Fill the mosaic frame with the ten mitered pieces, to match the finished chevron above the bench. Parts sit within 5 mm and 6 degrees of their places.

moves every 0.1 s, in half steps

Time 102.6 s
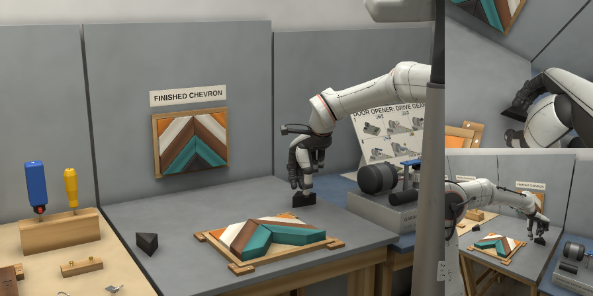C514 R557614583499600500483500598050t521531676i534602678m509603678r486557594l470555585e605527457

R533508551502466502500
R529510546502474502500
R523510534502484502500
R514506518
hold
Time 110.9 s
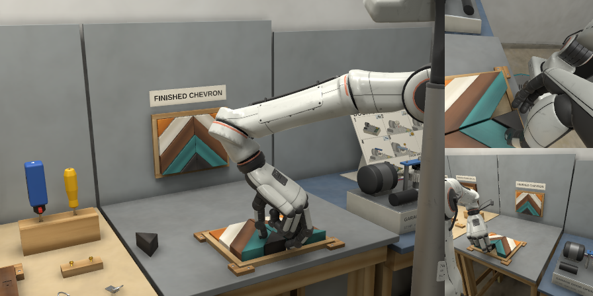C514 R530619510490598519593516468049t521530676i534600678m509600678r486558587l469557579e591529455

Rt500499500r500498504l501499505
Rt500503500r500500503
Rr500500503l501500503
Rr500501502
Rr500501502l500500501
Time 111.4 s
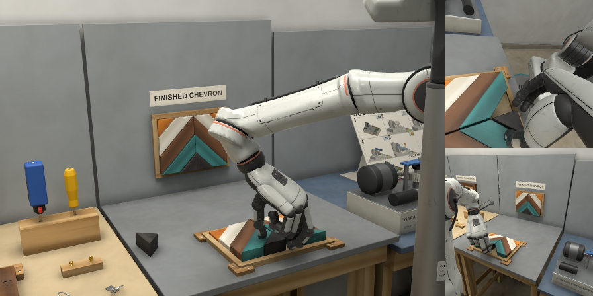C514 R530619510490598519593516468050t522530676i534602678m509602678r486556593l470555584e591529455

R502490500500498500500
R500474500500496500500
R492466502500488498500
R482470504502472494500
R472480506502458490500
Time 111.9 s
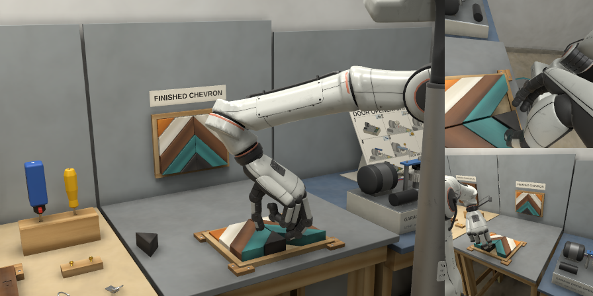C514 R528614511489598518597514479050t522531676i534602678m509602678r486557594l469555585e591529455

R464486509504446488500
R460492509504440488500
R458494509504438488500
R458496511504438490500
R458496511504438490500
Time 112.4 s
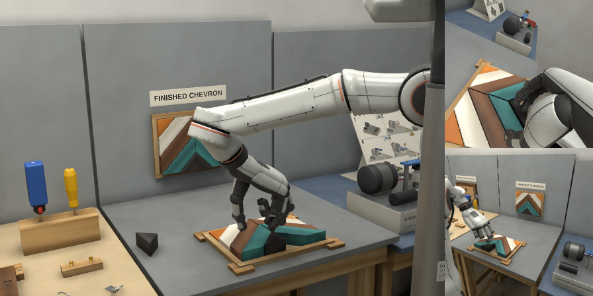C514 R516612513491599514594503534050t522531676i534602678m509602678r486557594l469555585e588529453

R458494511504438492500
R458496509504438492500
R460496509504438492500
R458496509502436492500
R458496509502436494500
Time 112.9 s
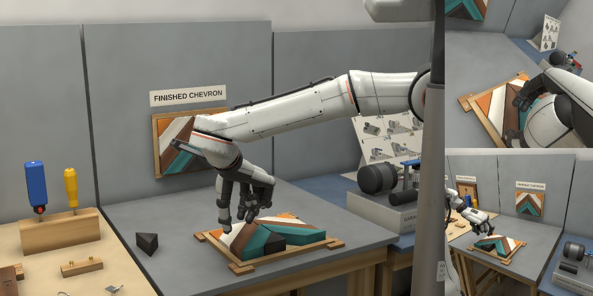C514 R505611516494599511558494582050t522531676i534602678m509602678r486557594l469555585e591528451

R460494509502438496500
R460496511502438496500
R460496511502436496500
R460496511502436496500
R460496511502436496500
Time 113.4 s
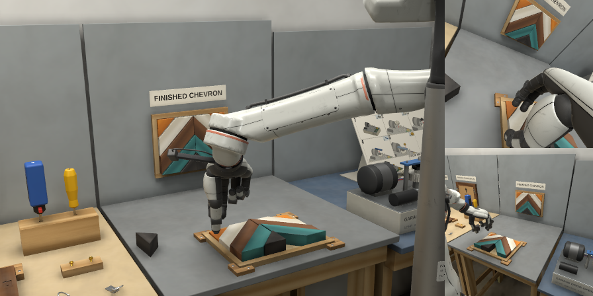C514 R493611519495600508500492600050t522531676i534602678m509602678r486557594l469555585e597527449

R460498509502438498500
R460498511500438498500
R462498511500440498500
R464500511500442500500
R466500509500446500500
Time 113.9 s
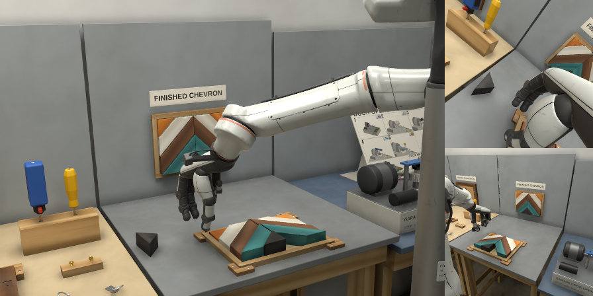C514 R481611522496600505444494582050t522531676i534602678m509602678r486557594l469555585e598527451

R470498510500450500500
R472498510498454500500
R472498510498456502500
R472500510498458502500
R474500510498458502500
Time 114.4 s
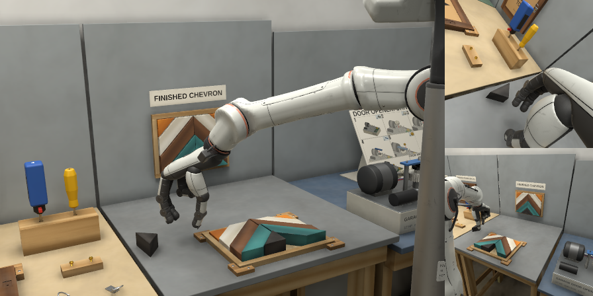C514 R473611524497600504413496549050t522531676i534602678m509602678r486557594l469555585e592528456

R472500508498456500500
R468500509498452500500
R466500509496450502500
R464500511496444502500
R462502511496440500500
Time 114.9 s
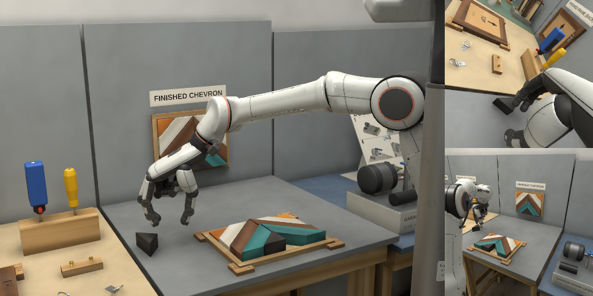C514 R463612526497600501400497503050t522531676i534602678m509602678r486557594l469555585e580534468

R460502513496440500500
R460504511496440500500
R468504509496448500500
R474506506496460500500
R482510504496472502500
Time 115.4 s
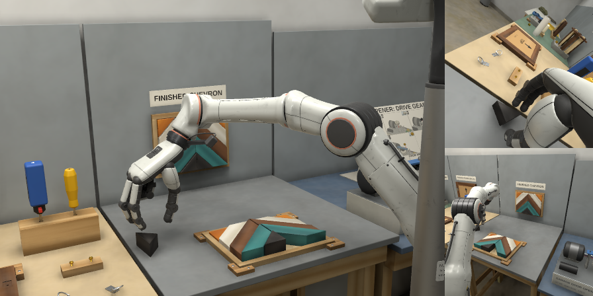C514 R453613529498600499412498453050t522531676i534602678m509602678r486557594l469555585e562551484

R490514502496484502500
R498508500498492500500
hold
hold
hold
R500500490
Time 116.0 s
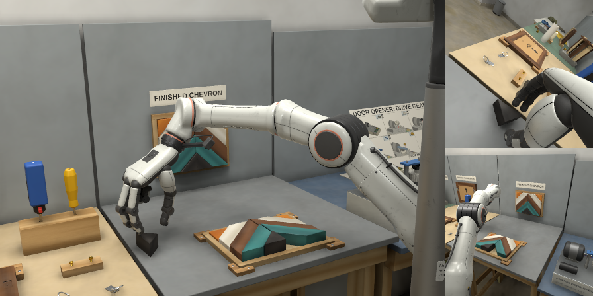C514 R452615529498600497416497446050t522531676i534602678m509602678r486557594l469555585e558556488

R498504480500502500500
R498508478
R500510484
R502516490
R502520496
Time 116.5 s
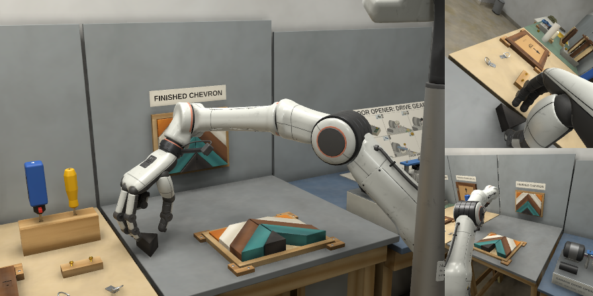C514 R451618525498600497416497447050t522531676i534602678m509602678r486557594l469555585e559554485

R502518498
R502514498
R502506498
hold
hold
Rt500502500i500496500m500497500
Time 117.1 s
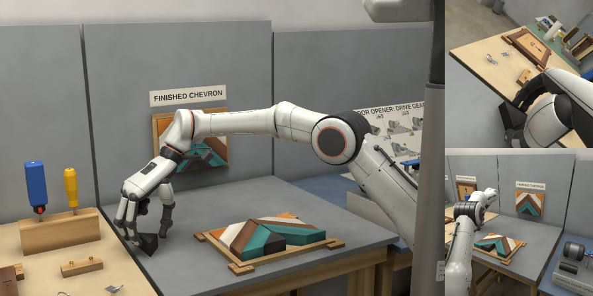C514 R451622525498600497416497447050t522531676i534602678m509602678r486557594l469555585e559554485

Rt500504500i500493500m500495500
Rt500504500
Rt500504500i500493499m500495500
Rt500503500i500493499m500495500
Rt500499500i500499500m500495500
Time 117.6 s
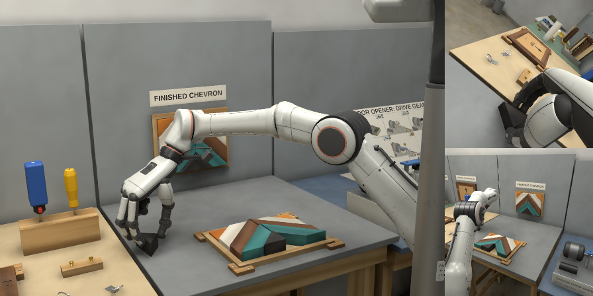C514 R451622525498600497416497447039t521534677i534594678m509595678r486557594l469555585e559554485

Rt500501500i499499500m501500500
Rt500506499i499498499m500499499r500500498l501500498
R502496500r500500496l501501496
R502480500t500507499i500497499m500498499r500500496
R504458498500502500500r500500496l501501496
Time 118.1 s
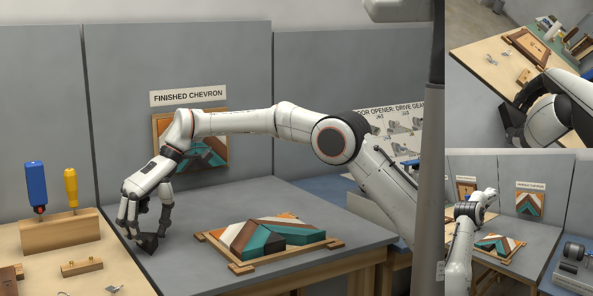C514 R451621525498600497416497447038t521535677i534593678m509595678r486557590l470556581e559554485

R512434496500508502500r500500496l500501497
R522424496502516502500t501505499r500501496l500501497
R538440493504528500500
R552468489504540500500r500501497l500501498
R560484489504546502500
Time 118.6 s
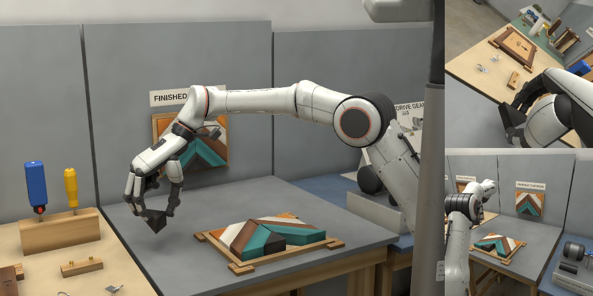C514 R458606524497600500406497466038t521535677i534593678m509595678r486558585l469558577e571542476

R566488487504550502500
R570492487504552502500
R572492485506554504500
R574492485506556504500
R568492487506554504500
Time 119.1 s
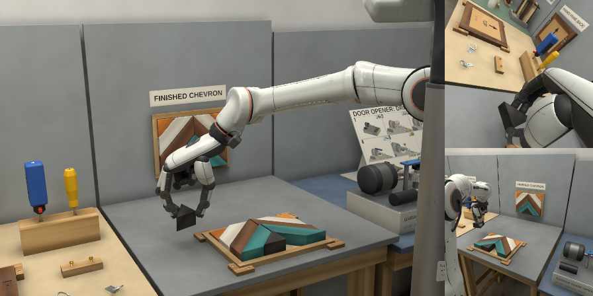C514 R477605521495600505402494517038t521535677i534593678m509595678r486558584l469558576e596528456

R560494489506548504500
R558496487504546502500
R556496487504544502500
R554496491504542502500
R552496491504540504500
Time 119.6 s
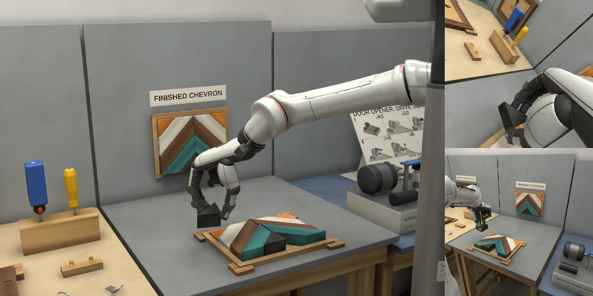C514 R493604518494599510419489558038t521535677i534593678m509595678r486558584l469558576e613526443

R554498489504542504500
R558500489502546504500
R562500491502548504500
R570500489504554506500
R576500489504562508500
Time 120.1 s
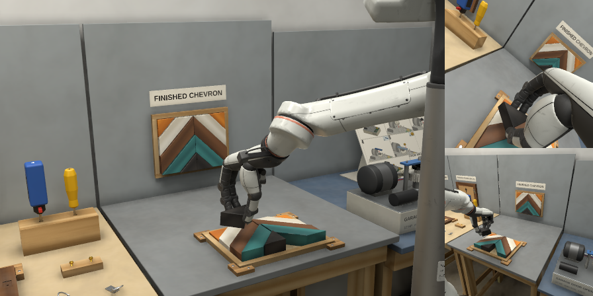C514 R510605516492599515454483587038t521535677i534593678m509595678r486558584l469558576e627528437

R580500489502564510500
R580502489502564510500
R578502489502564510500
R574502489502560510500
R566506491500552508500
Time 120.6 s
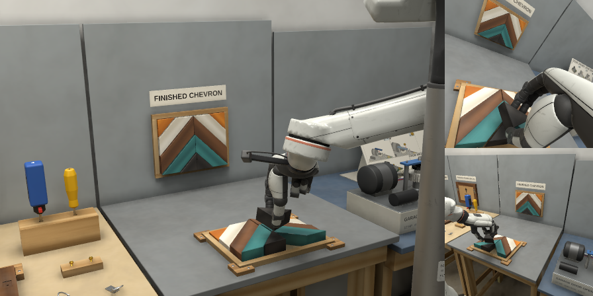C514 R531606513490597523513478597038t521535677i534593678m509595678r486558584l469558576e635530438

R552510493500542506500
R534516495500528504500
R518518498498516500500
R508510500
R502502500
